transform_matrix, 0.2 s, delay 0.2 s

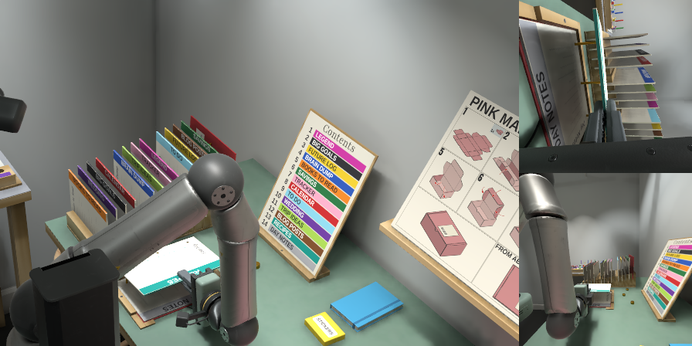R 164 -357 76, 99 1 -14, 14 0 99, 2. Camera -1069 356 1282, 68 -49 -54, -56 -83 6
matrix: -0.009 0.139 0.990 0.164 1.000 0.000 0.009 -0.357 0.001 0.990 -0.139 0.076; gripper: 0.002

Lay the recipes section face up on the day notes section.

matrix: -0.010 0.141 0.990 0.164 1.000 0.002 0.010 -0.357 0.000 0.990 -0.141 0.067; gripper: 0.000
